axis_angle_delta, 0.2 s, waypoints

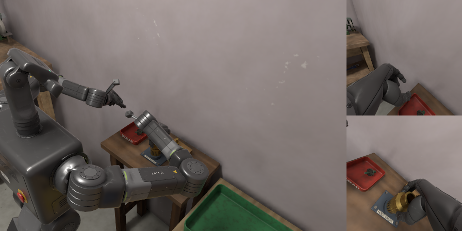R 486 -58 99, -1 0 -100, 99 10 -1, 48, tips 15 15 124, 25 79 125, 7 77 125, -10 41 57, -21 41 52. L 502 182 177, 60 -28 -75, -42 -91 0, 15, tips 14 -26 124, 15 -68 126, 7 -43 74, -10 -40 66, -21 -39 60. Base. Camera -246 -673 1040, 63 46 -63, 64 -77 8

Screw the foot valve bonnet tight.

right position: 0.1 -0.1 0.0; rotation: -0.02 0.00 -1.00 28.5; gripper: 3.3; thumb: 0.3 2.1 -0.4; index: -0.2 -1.2 -0.1; middle: -0.1 -1.0 -0.2; ring: 0.0 0.1 -0.1; little: 0.0 0.0 -0.1
left position: 0.0 0.0 0.0; rotation: -0.99 -0.02 -0.13 0.1; gripper: 1.5; thumb: 0.0 0.0 0.0; index: -0.1 0.1 0.0; middle: 0.0 0.0 0.0; ring: 0.0 0.0 0.0; little: 0.0 0.0 0.0
base: 0.0 0.0 0.0
